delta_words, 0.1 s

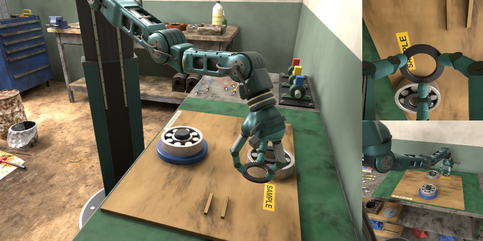R 183 404 543, 0 100 1, -55 -1 83, 57, tips 0 -36 153, 32 18 153, -33 19 153. Base. Camera 502, 0 46 89, 100 1 0

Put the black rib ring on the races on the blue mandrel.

R left 19 up 3 away 20 cw 1 close 15t500520493i474485489m526485489 B500500500
